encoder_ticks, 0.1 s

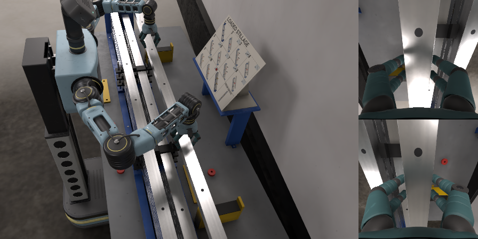R joints 102 77 -94 110 94 -95 32, 434 -356 308, 1 0 -100, 100 2 1, 43, tips 19 -29 130, 19 30 131, -19 30 131, -19 -29 131. L joints 81 81 -71 112 91 -99 32, 421 374 308, 1 0 -100, -100 -2 -1, 43, tips 19 30 130, 19 -30 131, -19 -30 131, -19 30 131. Torso joints 735. Base. Camera 151 -1060 1265, 22 64 -74, 97 -25 8
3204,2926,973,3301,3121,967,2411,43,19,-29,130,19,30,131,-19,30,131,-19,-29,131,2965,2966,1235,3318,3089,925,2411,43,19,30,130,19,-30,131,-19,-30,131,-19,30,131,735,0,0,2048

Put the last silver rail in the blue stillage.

3190,3052,979,3451,3114,967,2438,28,19,-5,122,19,-8,115,-19,-8,114,-19,9,114,2935,3100,1232,3466,3116,970,2432,28,19,4,122,19,8,115,-19,8,115,-19,-8,115,736,0,0,2048
